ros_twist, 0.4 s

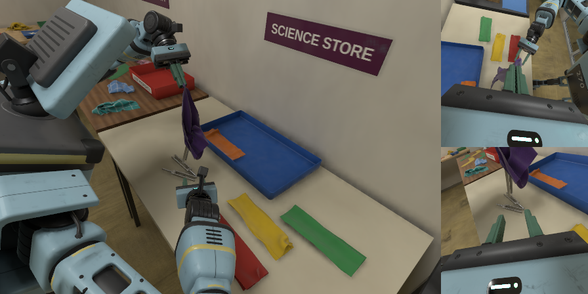R 429 -173 141, 46 81 -37, 87 -49 0, 41. L 511 -21 397, -14 -76 -64, -98 18 0, 2. Base. Camera 119 -638 714, 53 58 -62, 75 -66 2

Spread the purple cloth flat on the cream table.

right_twist: {linear: {x: 0.000, y: 0.000, z: 0.000}, angular: {x: 0.00, y: 0.00, z: 0.00}}
right_gripper: {position: 0.041}
left_twist: {linear: {x: 0.000, y: 0.000, z: 0.000}, angular: {x: 0.00, y: 0.00, z: 0.00}}
left_gripper: {position: 0.000}
cmd_vel: {linear: {x: 0.000, y: 0.000}, angular: {z: 0.000}}
